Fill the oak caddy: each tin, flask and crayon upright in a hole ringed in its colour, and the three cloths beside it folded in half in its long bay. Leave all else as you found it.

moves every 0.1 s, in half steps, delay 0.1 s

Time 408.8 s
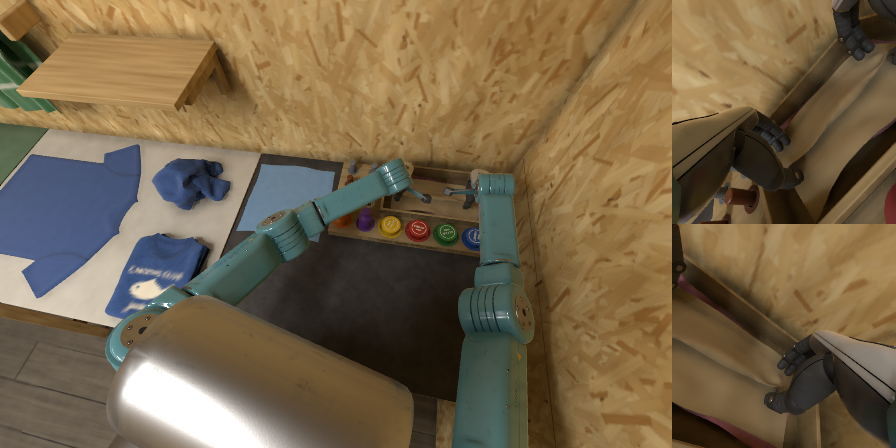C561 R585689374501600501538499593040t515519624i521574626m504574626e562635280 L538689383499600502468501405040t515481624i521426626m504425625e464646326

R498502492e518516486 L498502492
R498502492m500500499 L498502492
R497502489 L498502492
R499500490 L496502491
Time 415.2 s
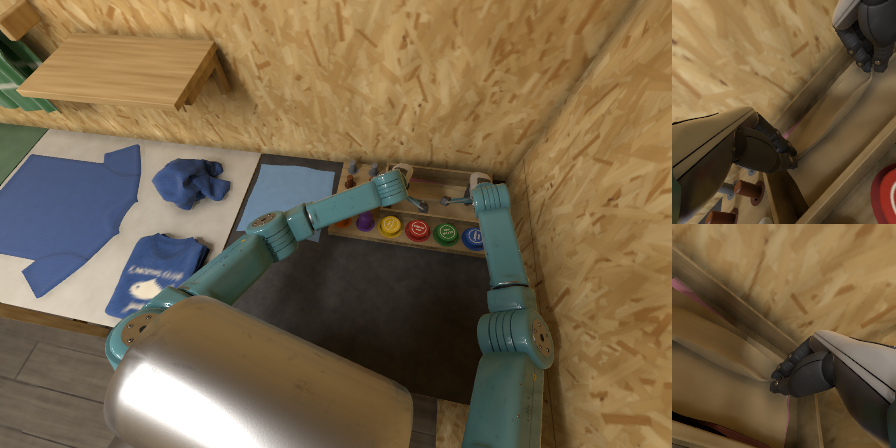C561 R585689373505599511537488592000t515539626i522551626m503549627e570644273 L537685380503599512467512407000t514462626i521449626m504449626e458650327

Ri497482491 Lt504468485i497521490m501510494
Rt503532486
Ri498480491
R500502500m503491495
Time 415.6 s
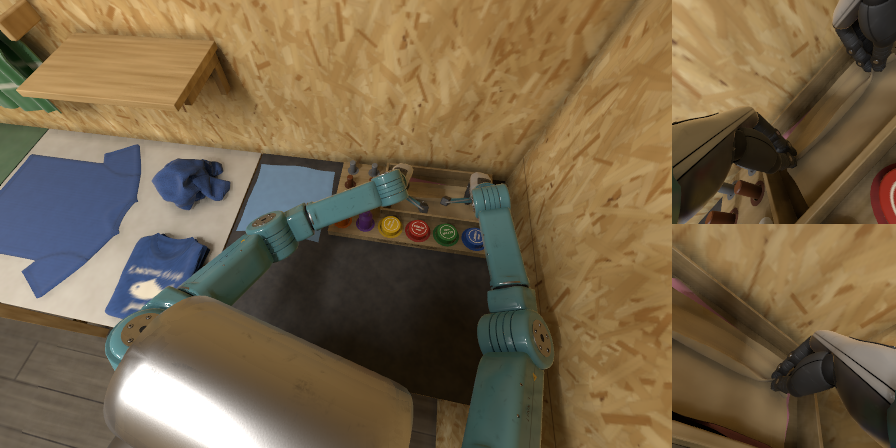C561 R585688373505599511537488592000t515541625i521551626m502547625e570644273 L537685380503599512467512407000t515460625i522450626m504451625e458650327

hold
hold
hold
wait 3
R501490498503500499500 L502492501503500499500
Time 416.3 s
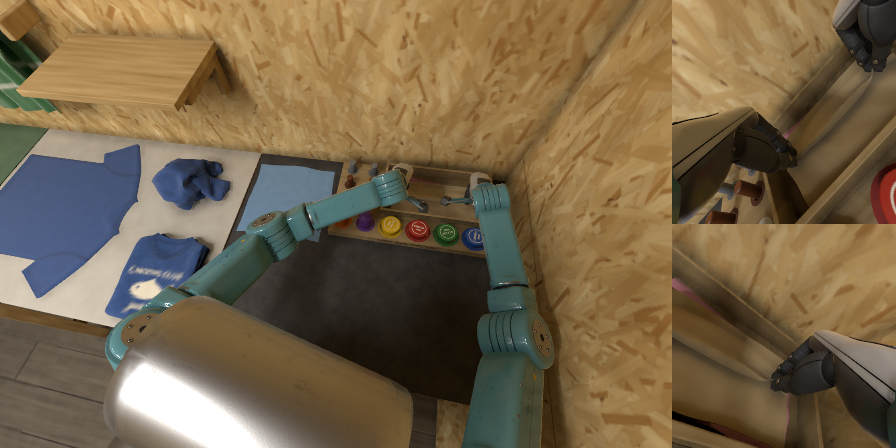C561 R585689373505599511537488592000t515541625i521551626m502547626e570644273 L537685380503599512467512407000t515460625i522450626m504451625e458650327

R499476497506500499500 L501482503
R498462499508502498500 L500474507507502497500
R499458502508502498500 L501472510507504497500
R499472502506502499500 L501482506
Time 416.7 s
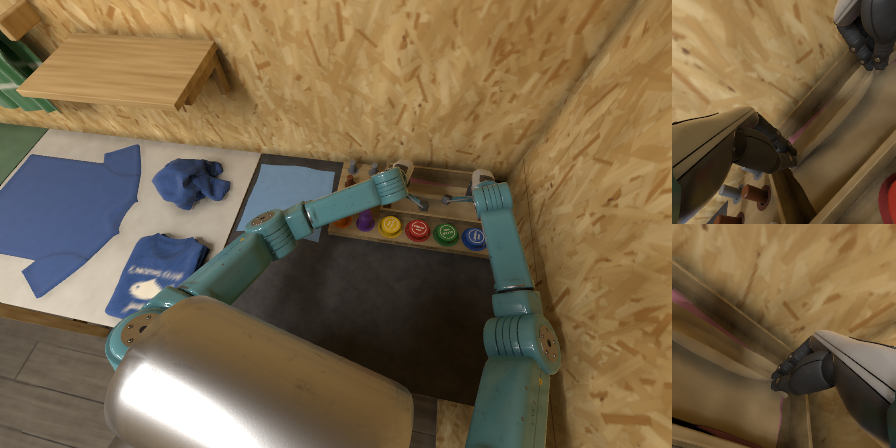C561 R585683373506599515538484591000t515541625i521551626m502547626e573645271 L537681381505599515466516407000t515460625i522450626m504451625e457649328

R500490500 L502494501503502499500
hold
L500500500
hold
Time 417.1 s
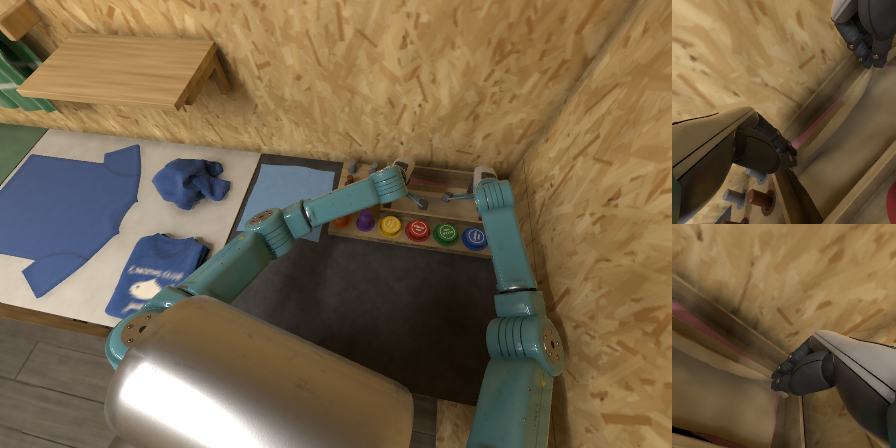C561 R585680373507598516538483591000t515541625i521551626m502547626e574644270 L537680382505598517465518408000t515460625i522450626m504451625e457648329

hold
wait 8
Re491510504
Re482520505
Re478522505
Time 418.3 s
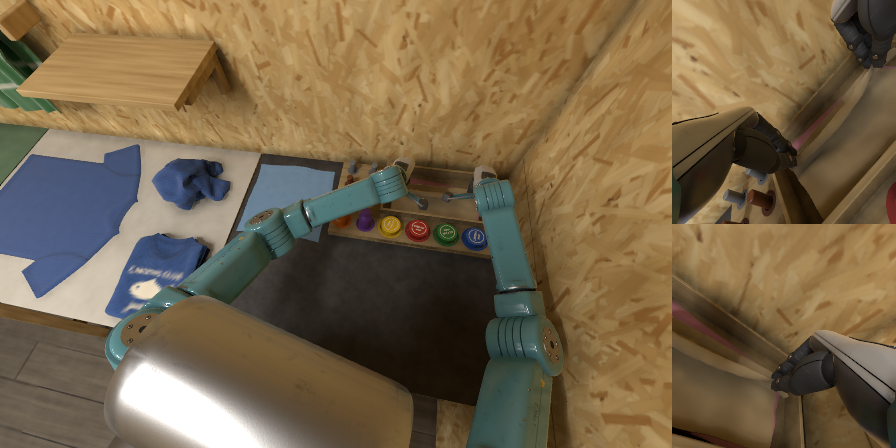C561 R585680373507598516538482591000t515541625i521551626m502547626e572646271 L537680381505598517465517408000t515460625i522450626m504451625e457648329

Re478518505
hold
hold
hold
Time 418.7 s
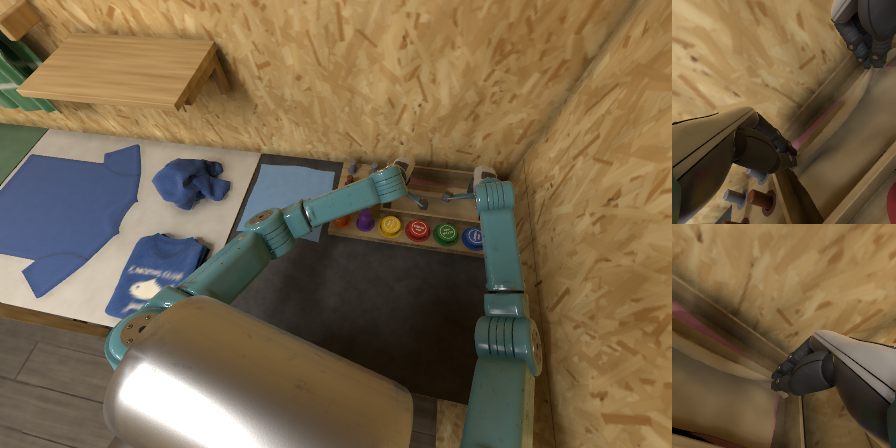C561 R585680373507598516538483591000t515541625i521551626m502547626e569648271 L537680382505598517465517408000t515460625i522450626m504451625e457648329

hold
hold
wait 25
R501484506503502499500 L501484506502500497500
R502466508504504498500 L501470510503500495500
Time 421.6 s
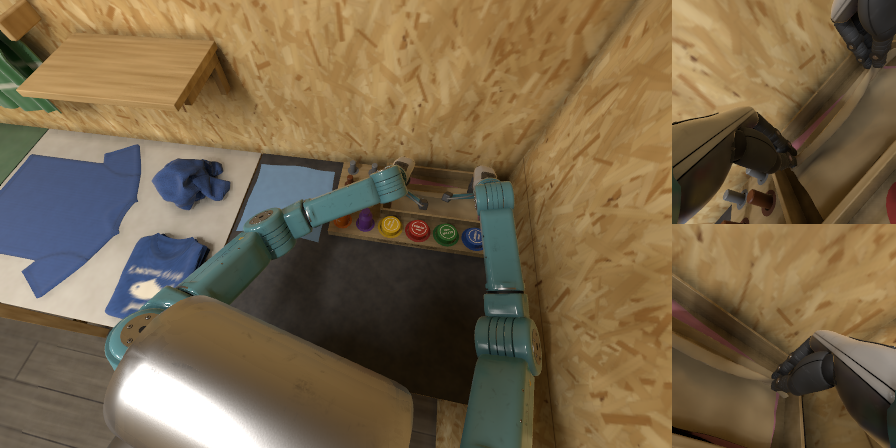C561 R585680373507598516538482591000t515541625i521551626m502547626e569648271 L537679382505598517465518408000t515460625i522450626m504451625e457648329

R500456507505504496500 L501462510505502496500
R501458503505504496500 L500462504507502497500
R501458498507504497500 L500458500507502497500
R499458494507504497500 L498458496506502499500
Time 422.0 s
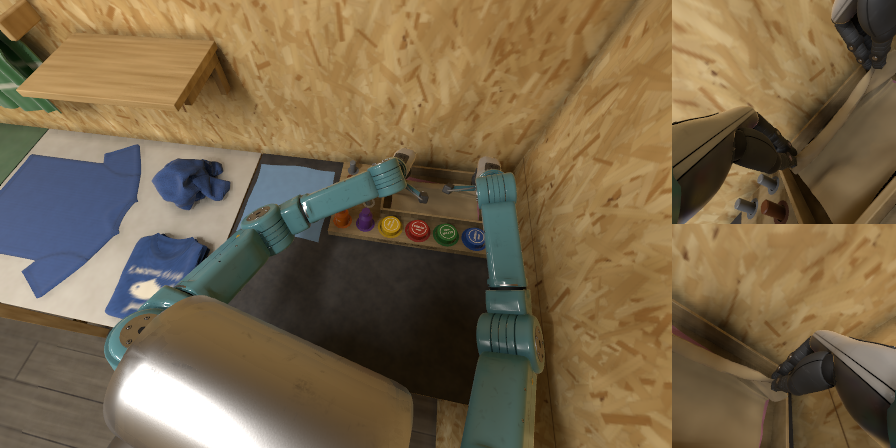C561 R585671375509598520541478589000t515541625i521551626m502547626e570646272 L538671383509597521464523409000t515460625i522450626m504451625e456646330

R497458489504504498500 L496458491506502499500
R497458486504504498500 L497458486
R498456485504502498500 L498456485504500498500
R495456485504502498500 L496456483
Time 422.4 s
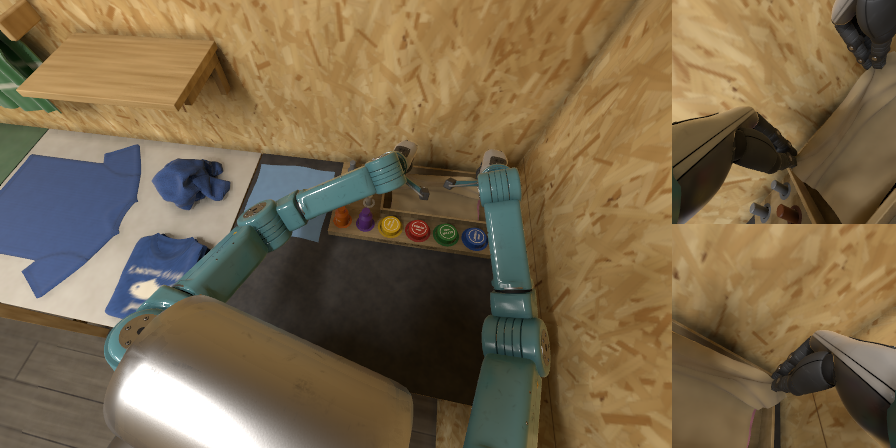C561 R584662372512597523543474587000t514541625i521551626m502547626e572646271 L537662381510597524463526411000t515460625i522450626m504451625e455644331

R496458483503504499500 L496458483503502499500e494482510
R497458482 L497458482503504499500
R496456481500504500500 L496458481500504500500
R496456481501504498500 L496456481500504500500
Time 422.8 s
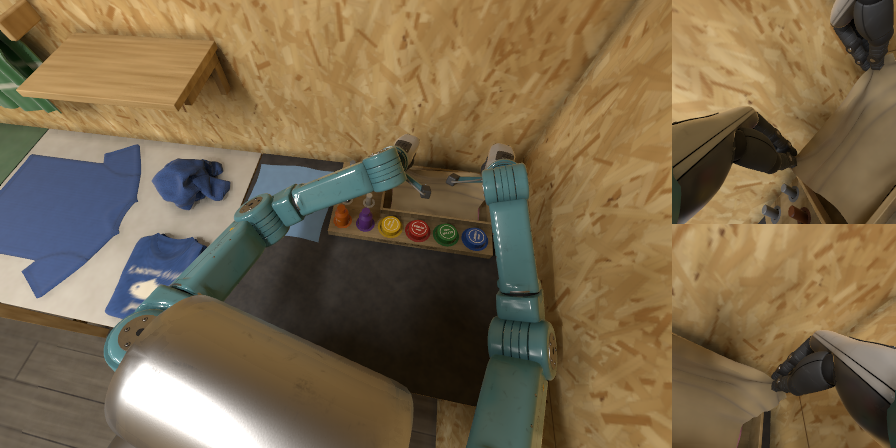C561 R584652368513596525545472585000t514541625i521550626m502547626e574645270 L536652377512596526462528412000t515460625i522450625m504451625e454640333

R496456483 L496456483
R497458489500502500500 L499458487503502499500
R500460493500502500500 L500460493
R498460496503500499500 L499460497
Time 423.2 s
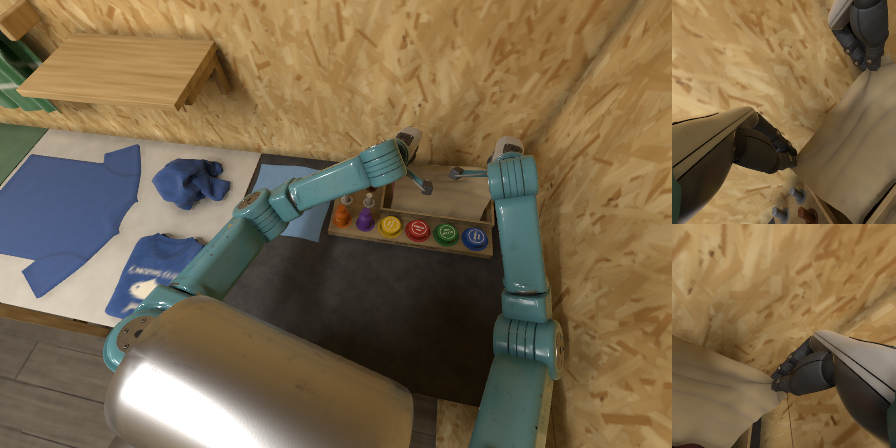C561 R583643365514596525546471584000t514541625i521550626m502547626e575641271 L536643374512596527460530413000t515460625i522450625m504451625e454637334

R498460499504500498500 L499460497501500498500
R498460499 L499462497503500499500
R498462499503500499500 L498462499504500498500
R501464498504500498500 L500464500504500498500
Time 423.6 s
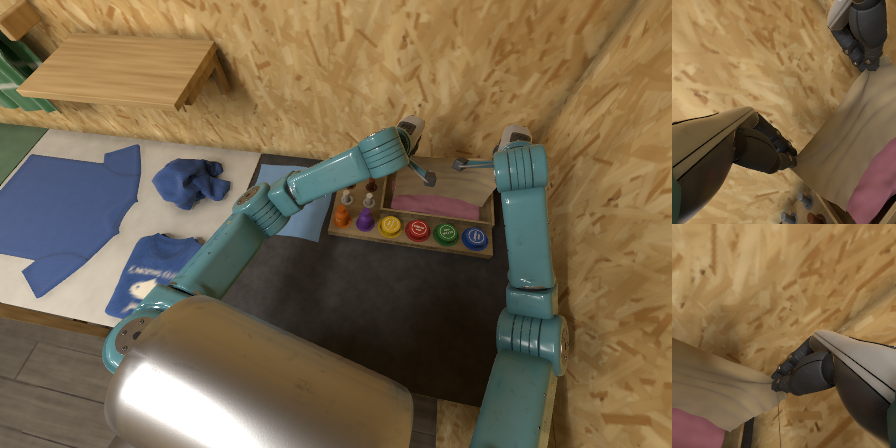C561 R583635365515595527546469583000t514541625i521550626m502547626e575638272 L536635374513595528460531414000t514460625i522450625m504451625e455634334

R501464498 L500464500504500498500
R500468500504500498500 L500466500503500499500
R500480500 L500480500503500499500
R500492500 L501492498
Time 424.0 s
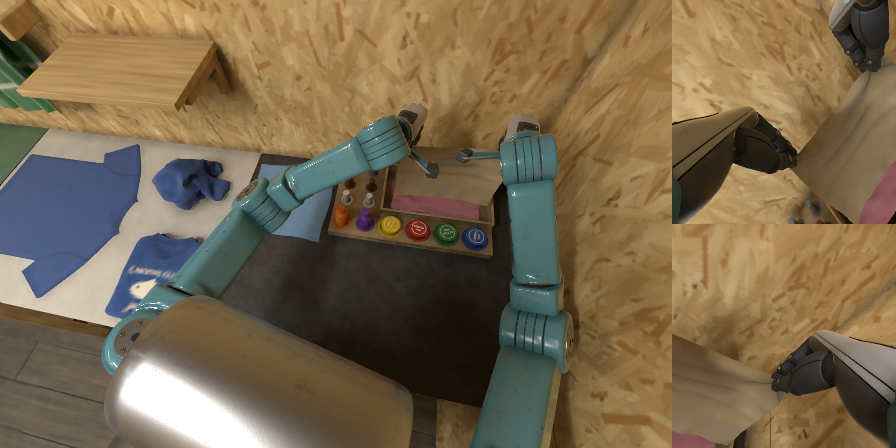C561 R583628365516594530545466582000t514541625i521550626m502547626e575635273 L536628374514594530461533414000t514460625i522450625m504451625e456630335

hold
hold
hold
hold
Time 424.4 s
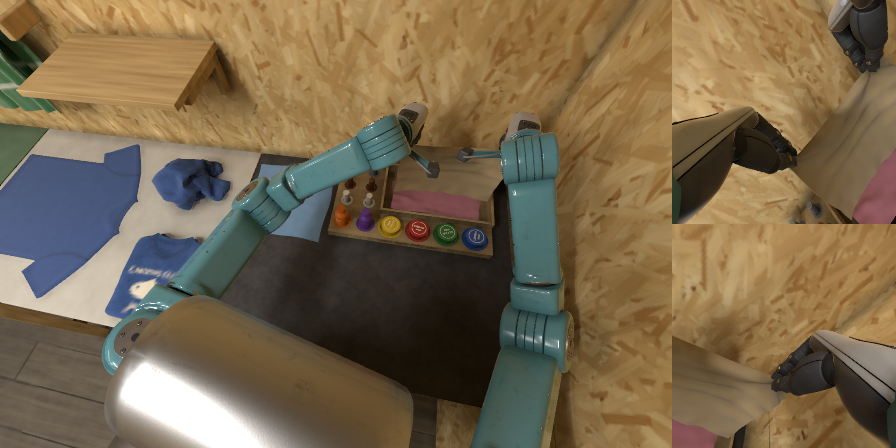C561 R583628365516594530545466582000t514541625i521550626m502547626e575634273 L536628374515594531461534414000t514460625i522450625m504451625e457629335

hold
hold
hold
hold
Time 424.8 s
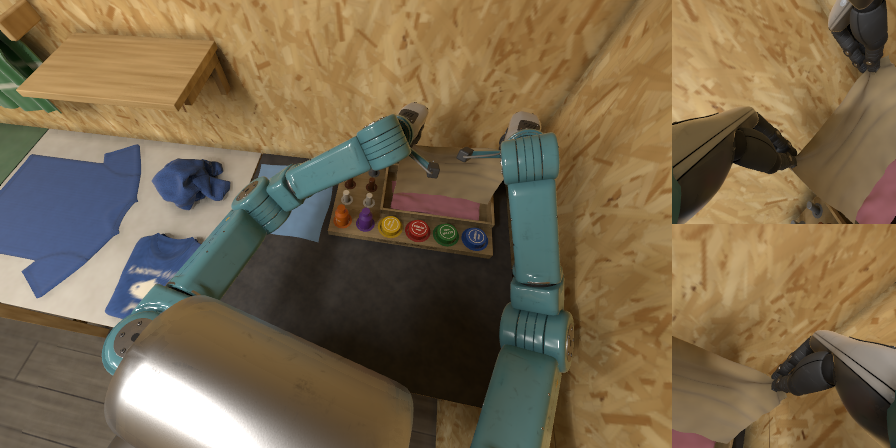C561 R583628365516594530545466582000t514541625i521550626m502547626e575634273 L536628374515594531461534414000t514460625i522450625m504451625e457629335

hold
hold
hold
hold
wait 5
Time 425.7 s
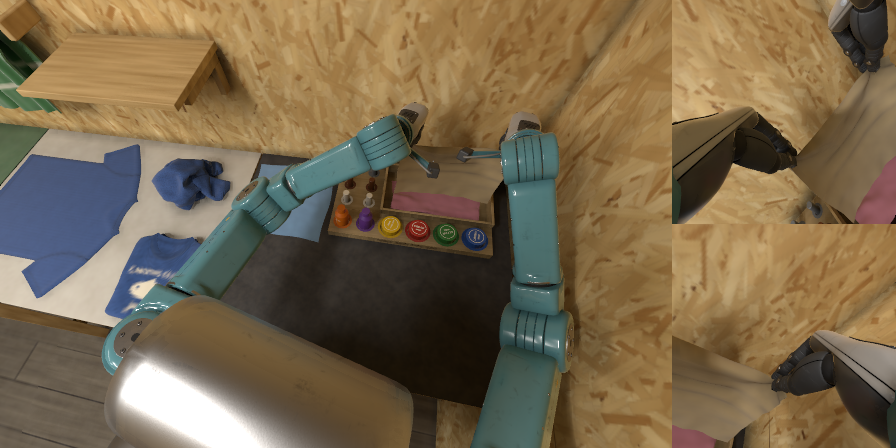C561 R583628365516594530545466582000t514541625i521550626m502547626e575634273 L536628374514594531461534414000t514460625i522450625m504451625e457629335

hold
hold
hold
hold
hold
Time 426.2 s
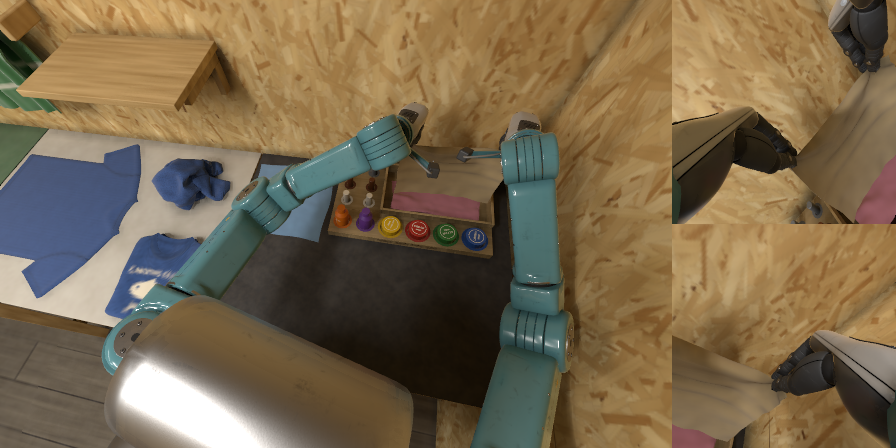C561 R583628365516594530545466582000t514541625i521550626m502547626e575634273 L536628374514594531461534414000t514460625i522450625m504451625e457629335

hold
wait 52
B498500500
B489499500
B474498500
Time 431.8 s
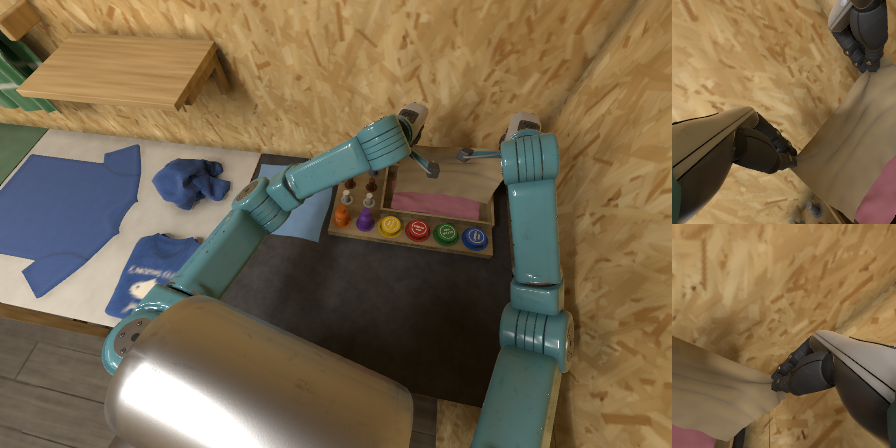C561 R583628365516594530545466582000t514541625i521550626m502547626e574634271 L535628373514594531461534414000t514460625i522450625m504451625e456629333

B460497500
B451496500
B445495499
B443495499
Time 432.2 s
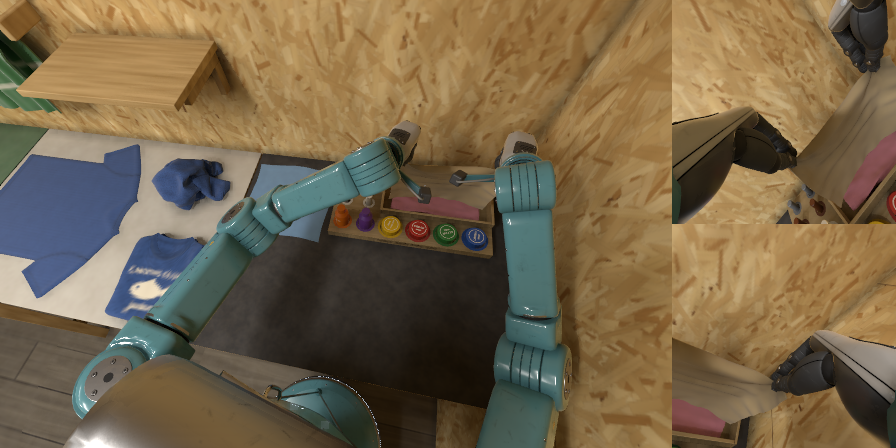C561 R576628347517594530545466582000t514541625i521550626m502547626e567634252 L528628356515594531461534414000t514460625i522450625m504451625e448629314

B446496500
B454497500
B464497500
B477498500
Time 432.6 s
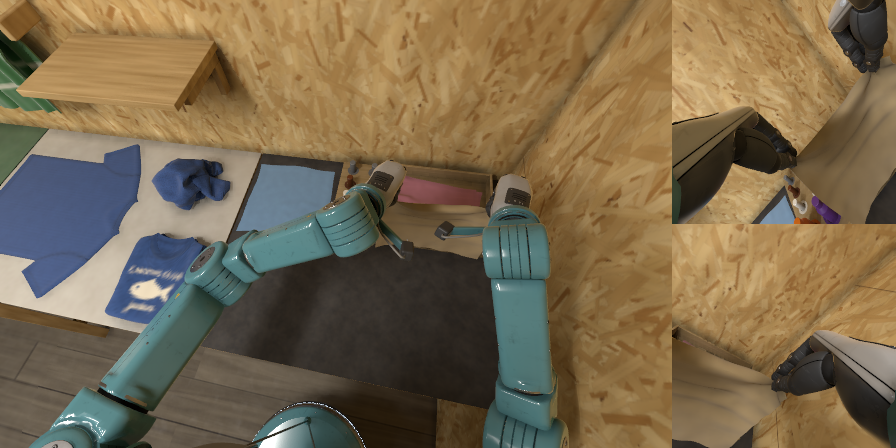C561 R568627327517594530545466582000t514541625i521550626m502547626e560634236 L520627336515594531461534415000t514460625i522450625m504451625e442629297

B491499500
hold
hold
hold
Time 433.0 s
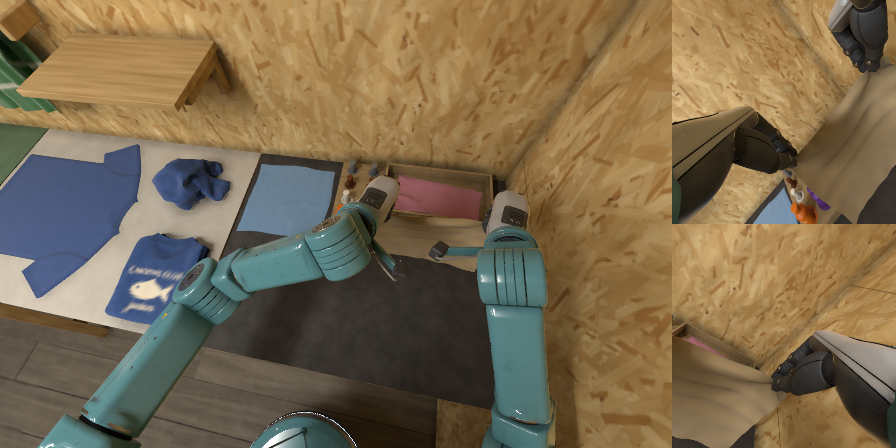C561 R566628322517594530545466582000t514541625i521550626m502547626e558635230 L518628331515594531461534414000t514460625i522450625m504451625e439629292

hold
hold
hold
hold
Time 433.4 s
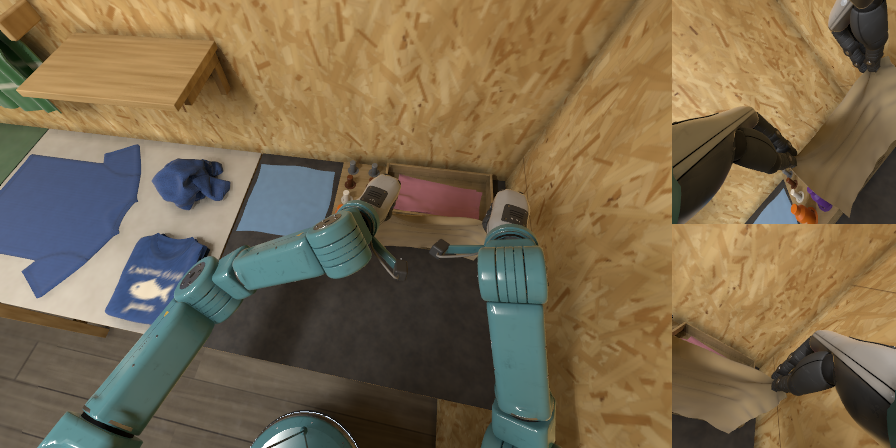C561 R566628322517594530545466582000t514541625i521550626m502547626e558634230 L518628331515594531461534415000t514460625i522450625m504451625e439629292

hold
hold
hold
hold
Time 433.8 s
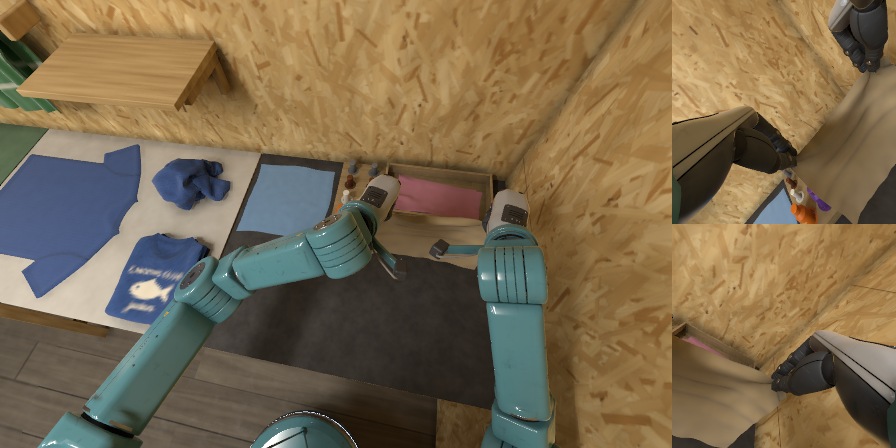C561 R566628322517594530545466582000t514541625i521550626m502547626e558634230 L518628331515594531461534415000t514460625i522450625m504451625e439629292

hold
hold
hold
hold
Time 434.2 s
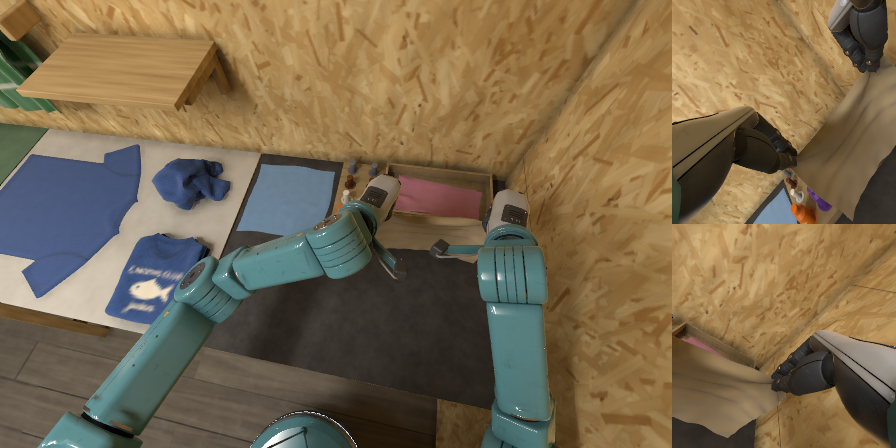C561 R566628322517594530545466582000t514541625i521550626m502547626e558634230 L518628331515594531461534415000t514460625i522450625m504451625e439629292

hold
hold
hold
hold
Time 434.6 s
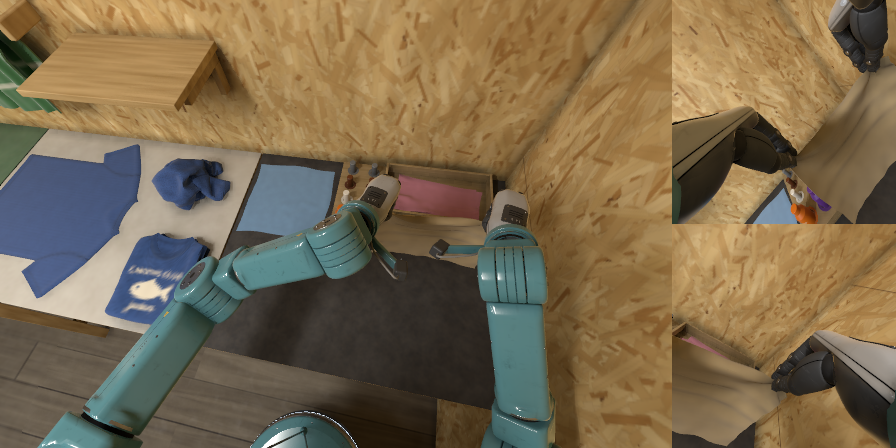C561 R566628322517594530545466582000t514541625i521550626m502547626e558634230 L518628331515594531461534415000t514460625i522450625m504451625e439629292

hold
hold
hold
hold
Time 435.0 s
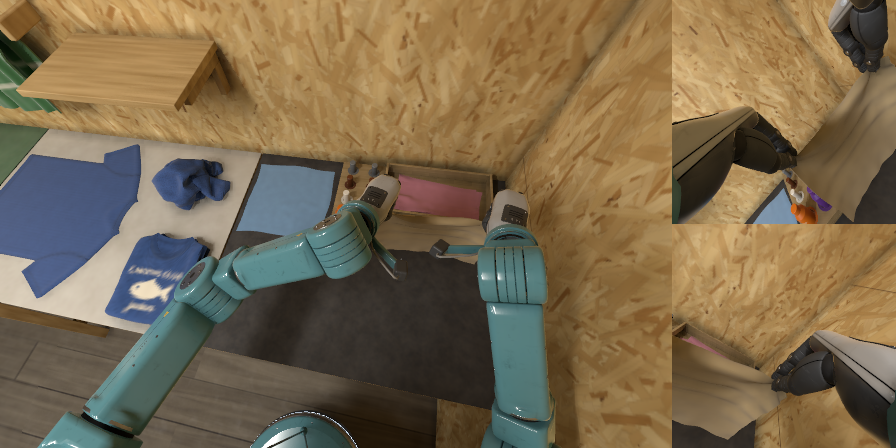C561 R566628322517594530545466582000t514541625i521550626m502547626e558634230 L518628331515594531461534415000t514460625i522450625m504451625e439629292

hold
hold
hold
hold
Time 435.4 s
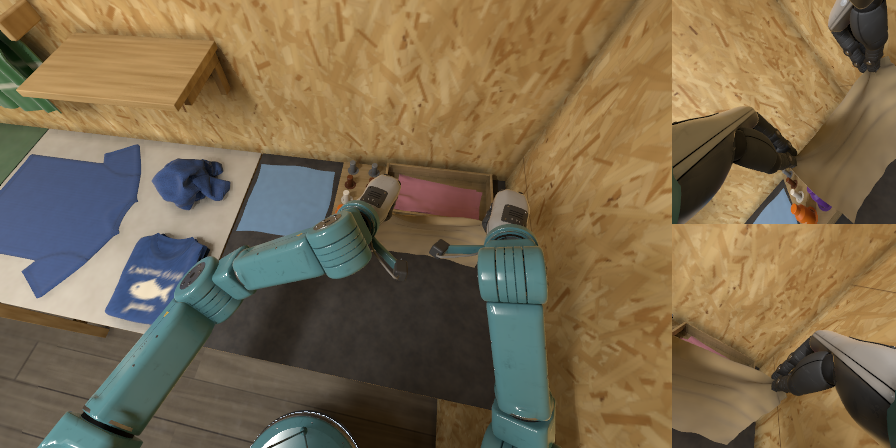C561 R566628322517594530545466582000t514541625i521550626m502547626e558634230 L518628331515594531461534415000t514460625i522450625m504451625e439629292

hold
hold
hold
hold
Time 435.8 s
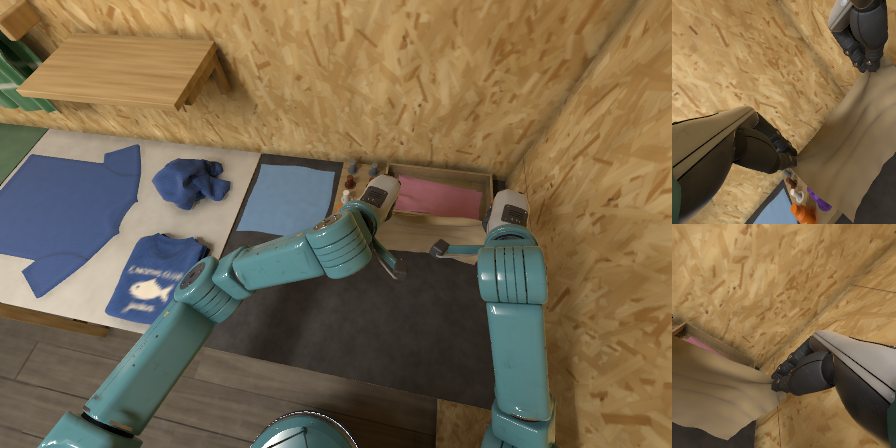C561 R566628322517594530545466582000t514541625i521550626m502547626e558634230 L518628331515594531461534415000t514460625i522450625m504451625e439629292

hold
hold
hold
hold
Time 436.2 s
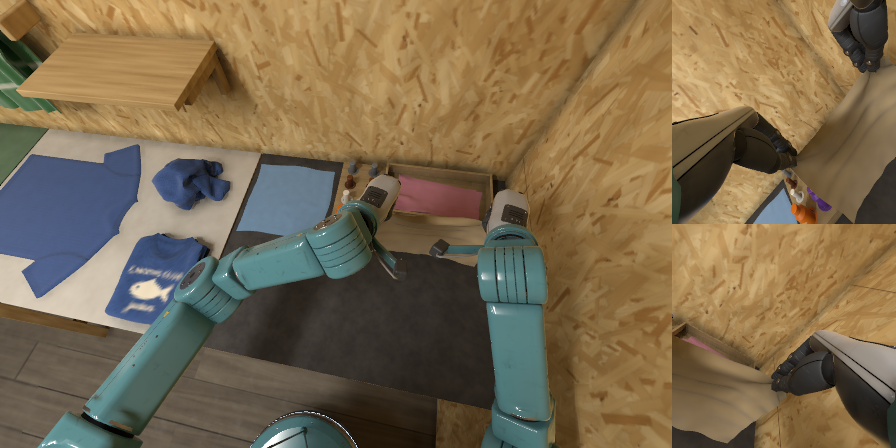C561 R566628322517594530545466582000t514541625i521550626m502547626e558634230 L518628331515594531461534415000t514460625i522450625m504451625e439629292

hold
hold
hold
hold
hold
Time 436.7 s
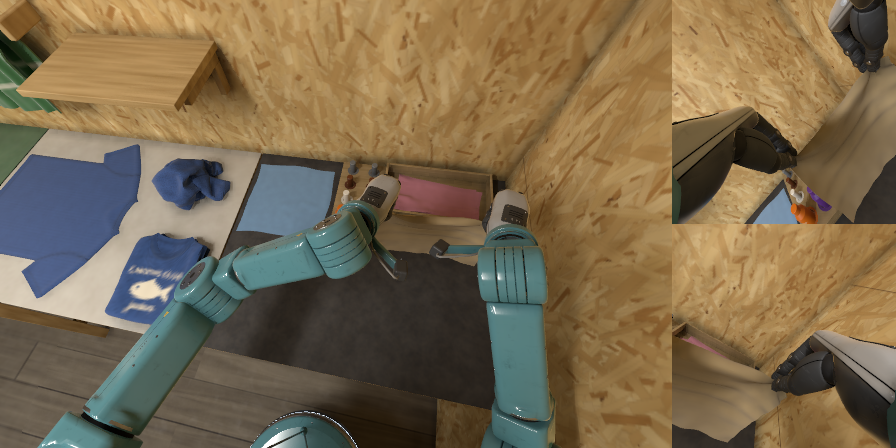C561 R566628322517594530545466582000t514541625i521550626m502547626e558634230 L518628331515594531461534415000t514460625i522450625m504451625e439629292

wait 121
R496508507501496498500 L496508507501498498500
R491516514503492499500 L491516514503496499500
R489520517503492499500 L489520517503496499500
R490520515503492499500 L490520515503496499500
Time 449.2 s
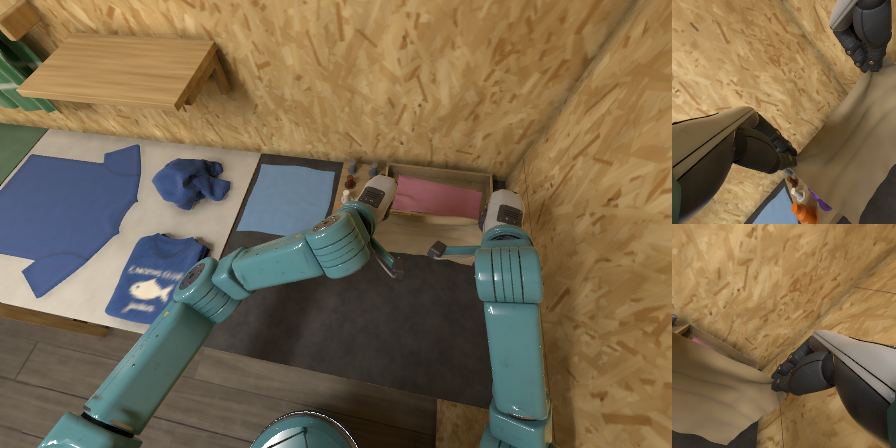C561 R564630324516594532542465584000t514541625i521550626m502547626e557636230 L517630333514594532463535414000t514460625i522450625m504451625e438631292

R491520514503492499500 L490520515503496499500
R491520514503492499500 L491518514503496499500
R493518512501494498500 L493518512503496499500
R494518510501494498500 L494520510
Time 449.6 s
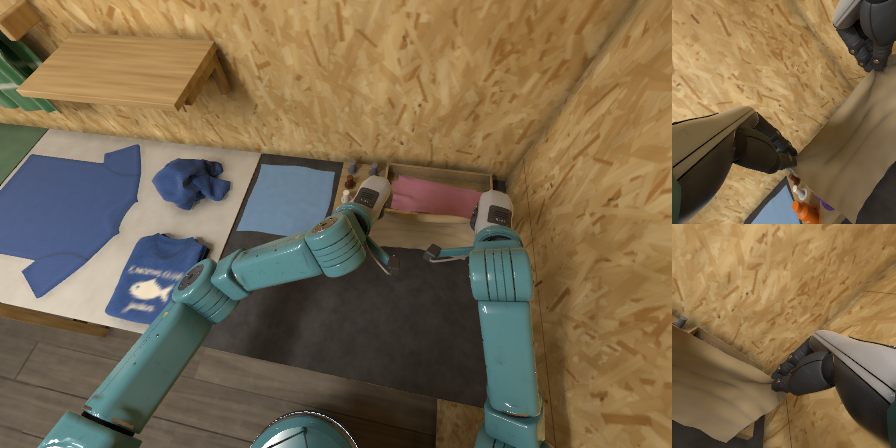C561 R563634327515593534537463585000t514541625i521550626m502547626e556639230 L515634336514593534465537414000t514460625i522450625m504451625e436634292

R494518510 L494520510500498500500
R495520508502496501500 L495518508500496500500
R496518507 L496518507
R497518505500498500500 L497518505
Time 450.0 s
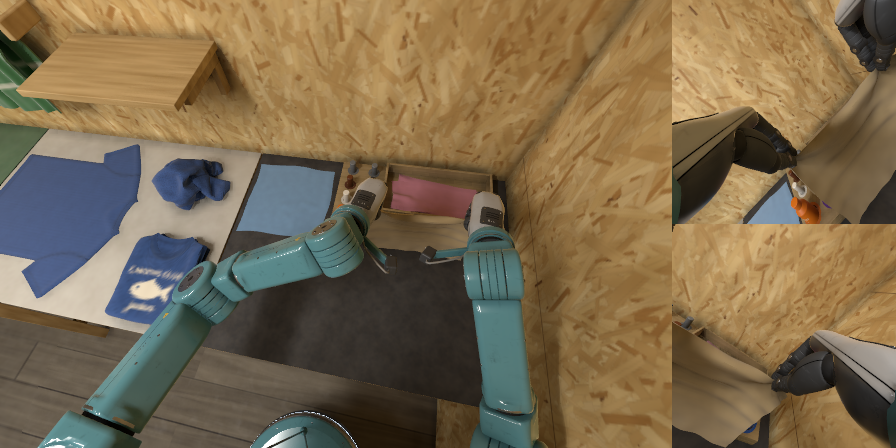C561 R561638329514593535535463586000t514541625i521550626m502547626e556640229 L514638337513593535467537413000t514460625i522450625m504451625e435636292

R497516505 L498516503
R497516505500498500500 L498516503500498500500
R498516503 L498516503
R498518503500498500500 L498518503
